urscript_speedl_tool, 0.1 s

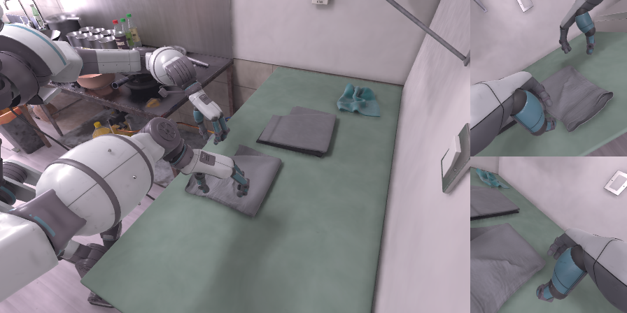R -67 571 486, 7 99 9, 100 -6 -8, 80, tips 22 8 153, 30 109 154, 6 109 154. L -118 587 744, 0 99 -10, -85 6 53, 28, tips 21 -34 153, 30 -83 154, 6 -83 154. Base. Camera 697, -4 68 73, 100 5 0

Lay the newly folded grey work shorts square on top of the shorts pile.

speedl(in_tool([-0.072, 0.085, -0.020, -0.04, 0.02, 0.19]), a=5) # right
rq_move(103) # right
set_thumb([0.000, 0.015, 0.000]) # right
set_index([0.000, -0.016, 0.000]) # right
set_middle([0.000, -0.010, 0.000]) # right
speedl(in_tool([-0.063, -0.119, -0.022, -0.04, 0.11, -0.07]), a=5) # left
rq_move(181) # left
set_thumb([0.000, 0.033, 0.000]) # left
set_index([0.000, -0.035, 0.000]) # left
set_middle([0.000, -0.041, 0.000]) # left
set_base([0.000, 0.000, 0.00])
